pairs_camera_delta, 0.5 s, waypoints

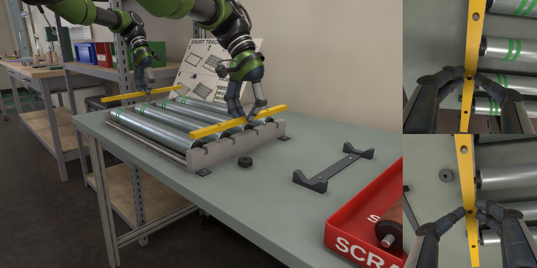R 106 -45 689, 3 94 34, -65 -24 72, 14, tips 0 -15 144, 12 16 146, -12 15 146. L -204 -161 1037, 2 94 34, 65 24 -72, 14, tips 0 15 144, 12 -16 146, -12 -16 146. Base. Camera 1111, -3 -94 -34

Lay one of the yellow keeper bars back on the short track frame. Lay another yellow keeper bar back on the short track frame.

R: position x=-4 y=+3 z=+6 rotation rx=-0.1 ry=+0.0 rz=+0.1 grip=-14 thumb thumb_x=+0 thumb_y=+13 thumb_z=-6 index index_x=+0 index_y=-11 index_z=-4 middle middle_x=+0 middle_y=-13 middle_z=-5 | L: position x=+3 y=+6 z=-3 rotation rx=-0.1 ry=+0.1 rz=-0.2 grip=-14 thumb thumb_x=+0 thumb_y=-14 thumb_z=-6 index index_x=+0 index_y=+11 index_z=-4 middle middle_x=+0 middle_y=+12 middle_z=-5 | base forward=+0 left=+0 turn_left=+0.0
